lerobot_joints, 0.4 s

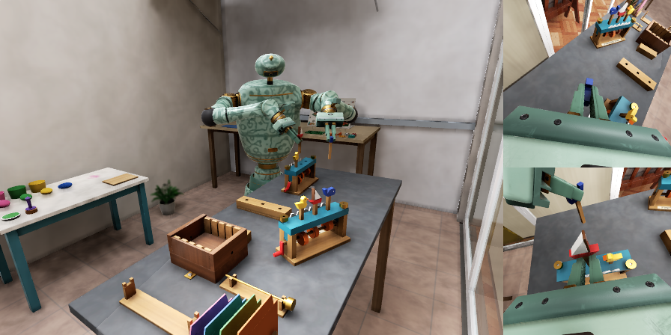R joints 94 29 -79 104 77 -66 -128, 598 11 217, 53 53 -66, 72 -70 2, 9. L joints 86 28 -59 90 73 -89 -116, 700 119 239, 69 -21 -69, -27 -96 2, 11. Torso joints 235. Base. Camera 1808 -407 503, -94 15 -31, 17 98 -4
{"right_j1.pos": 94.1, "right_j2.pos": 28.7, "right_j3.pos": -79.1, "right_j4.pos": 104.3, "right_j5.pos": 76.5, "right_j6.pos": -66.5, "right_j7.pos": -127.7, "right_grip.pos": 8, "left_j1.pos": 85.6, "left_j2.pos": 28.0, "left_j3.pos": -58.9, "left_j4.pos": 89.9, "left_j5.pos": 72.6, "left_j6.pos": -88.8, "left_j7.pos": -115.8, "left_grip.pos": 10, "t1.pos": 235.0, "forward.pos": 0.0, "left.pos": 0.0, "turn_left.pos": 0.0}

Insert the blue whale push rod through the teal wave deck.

{"right_j1.pos": 88.9, "right_j2.pos": 27.6, "right_j3.pos": -80.3, "right_j4.pos": 102.9, "right_j5.pos": 68.4, "right_j6.pos": -62.6, "right_j7.pos": -127.6, "right_grip.pos": 0, "left_j1.pos": 85.6, "left_j2.pos": 28.0, "left_j3.pos": -58.9, "left_j4.pos": 90.0, "left_j5.pos": 72.6, "left_j6.pos": -88.8, "left_j7.pos": -115.8, "left_grip.pos": 0, "t1.pos": 235.0, "forward.pos": 0.0, "left.pos": 0.0, "turn_left.pos": 0.0}
